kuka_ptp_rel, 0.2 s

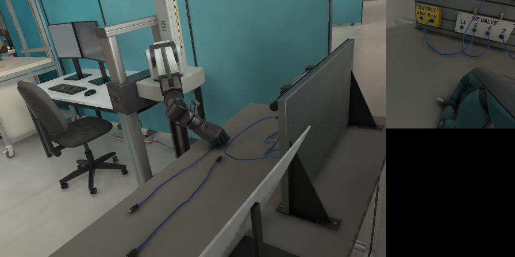R joints 37 78 93 47 -71 -47, 598 -215 -5, -5 47 -88, 99 11 1, 0, tips 19 33 103, 19 60 103, 6 36 87, -9 31 78, -18 32 70. Torso joints 633. Base. Camera 1387 -1028 592, -69 59 -42, 69 70 -15

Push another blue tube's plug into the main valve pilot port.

GRIP(0.2)
SET_thumb({thumb_x 0.2, thumb_y 2.1, thumb_z -0.3})
SET_index({index_x 1.1, index_y -2.2, index_z -0.3})
